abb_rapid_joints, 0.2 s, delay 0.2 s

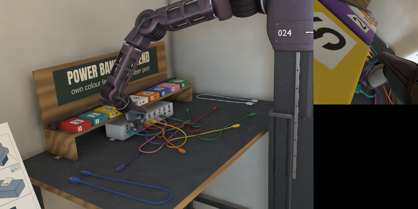R joints 59 76 -125 60 -70 71 -16, 147 -565 875, -8 1 -100, -99 10 8, 10, tips 12 28 104, 19 50 106, 9 50 105, -9 36 47, -18 35 43. Torso joints 809. Base. Camera 1058 238 1322, -76 -58 -29, -59 81 -9
MoveAbsJ [59.1,75.8,-125.4,60.0,-70.5,71.3,-16.4], vmax, fine, tool0;
g_MoveTo 9.5;
Set_thumb [12.3,28.1,103.6];
Set_index [19.4,50.0,105.6];
Set_middle [8.9,50.4,104.6];
Set_ring [-8.7,36.1,47.0];
Set_little [-18.4,35.4,42.9];
Set_torso [809.4];
Set_base [0.0,0.0,0.0];

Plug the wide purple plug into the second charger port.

MoveAbsJ [57.4,73.8,-125.2,55.3,-68.6,71.9,-19.0], vmax, fine, tool0;
g_MoveTo 0.0;
Set_thumb [19.2,62.8,83.9];
Set_index [16.0,28.0,95.6];
Set_middle [3.6,31.9,94.7];
Set_ring [-8.8,36.4,46.9];
Set_little [-17.9,35.0,42.9];
Set_base [0.0,-0.1,0.0];
